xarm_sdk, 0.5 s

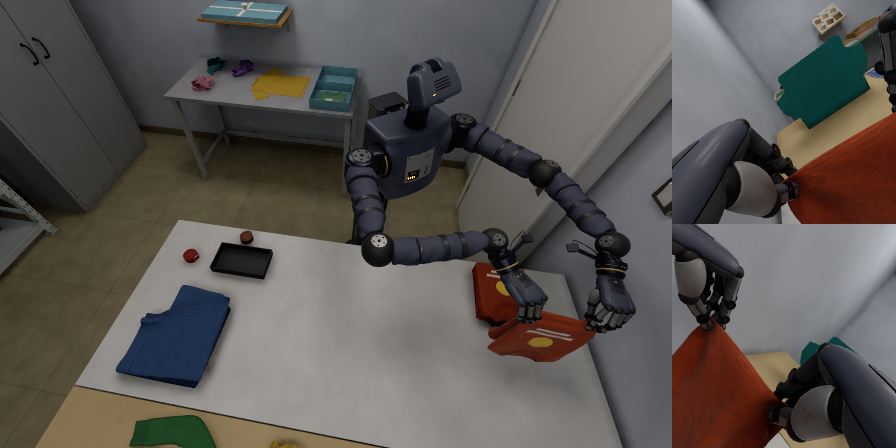R 697 -69 1111, 47 3 -88, 88 -9 46, 0, tips 16 37 125, 21 54 127, 2 51 126, -13 47 122, -28 49 109. L 795 52 1112, 29 -36 -89, -67 58 -46, 1, tips 15 -37 125, 22 -54 127, 2 -53 127, -13 -47 122, -28 -48 109. Base. Camera 728 -700 1908, -54 32 -78, 49 87 2
right.set_servo_cartesian([697.4, -68.9, 1111.1, 152.4, -3.9, 86.2])
right.set_gripper_position(3)
right.move_thumb(16.5, 37.1, 124.7)
right.move_index(20.8, 53.8, 126.6)
right.move_middle(1.7, 50.9, 125.6)
right.move_ring(-12.8, 47.3, 121.8)
right.move_little(-28.1, 49.1, 108.8)
left.set_servo_cartesian([794.8, 51.8, 1111.8, -152.8, -3.9, -132.9])
left.set_gripper_position(13)
left.move_thumb(15.0, -36.9, 124.9)
left.move_index(21.9, -54.0, 126.7)
left.move_middle(1.6, -52.7, 126.7)
left.move_ring(-12.9, -46.5, 121.5)
left.move_little(-27.9, -48.4, 109.5)
base.move(0.0, 0.0, 0.0)

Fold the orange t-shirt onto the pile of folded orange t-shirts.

right.set_servo_cartesian([677.2, -51.4, 1060.7, 150.3, -3.8, 87.2])
right.set_gripper_position(0)
right.move_thumb(20.0, 71.5, 107.2)
right.move_index(18.6, 30.4, 116.2)
right.move_middle(4.5, 41.0, 120.3)
right.move_ring(-12.8, 47.5, 121.7)
right.move_little(-28.0, 49.0, 108.7)
left.set_servo_cartesian([774.2, 70.1, 1060.7, -150.3, -4.0, -132.6])
left.set_gripper_position(0)
left.move_thumb(20.0, -72.5, 107.2)
left.move_index(19.2, -30.9, 116.0)
left.move_middle(4.4, -41.4, 120.6)
left.move_ring(-12.8, -47.3, 121.4)
base.move(0.1, 0.0, 0.0)
